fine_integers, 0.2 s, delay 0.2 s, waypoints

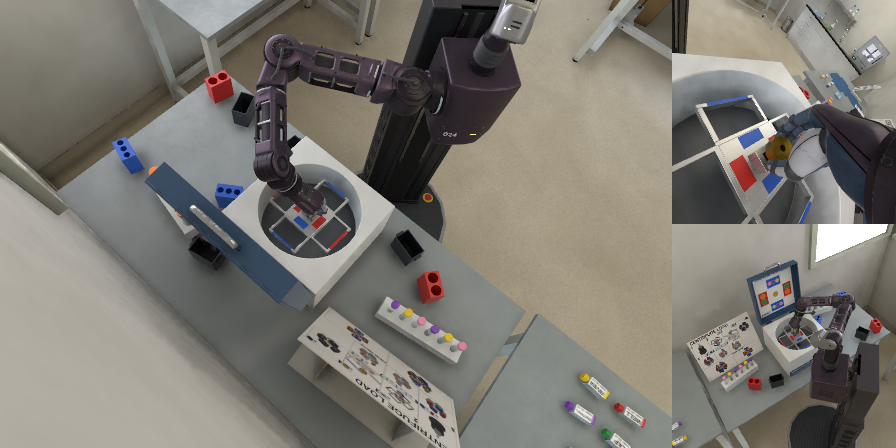R 277 -402 934, 0 0 -100, 37 93 0, 25, tips 12 20 104, 21 57 105, 6 57 105, -9 36 47, -18 35 43. Base. Camera 734 -459 1932, -38 11 -92, 6 99 10
27736,-40173,93413,5978,30832,-6,2524,1215,1950,10417,2096,5727,10526,597,5741,10455,-887,3588,4660,-1830,3487,4272,0,0,0

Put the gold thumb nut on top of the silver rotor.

27618,-40358,93392,16960,26489,-35,1123,1572,3681,9938,1895,4635,10222,554,4898,10162,-907,3612,4626,-1780,3435,4320,-9,12,3
